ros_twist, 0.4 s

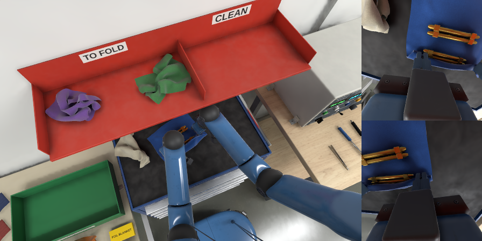R 595 -58 48, 15 5 -99, 29 -96 0, 3. L 547 105 50, 16 5 -99, 29 -96 0, 4. Base. Camera 238 157 991, 42 -14 -90, -37 -93 -2

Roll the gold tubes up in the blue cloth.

right_twist: {linear: {x: 0.017, y: 0.005, z: -0.004}, angular: {x: 0.00, y: 0.00, z: 0.00}}
right_gripper: {position: 0.004}
left_twist: {linear: {x: 0.016, y: 0.004, z: -0.009}, angular: {x: 0.01, y: 0.02, z: 0.02}}
left_gripper: {position: 0.004}
cmd_vel: {linear: {x: 0.000, y: 0.000}, angular: {z: 0.000}}
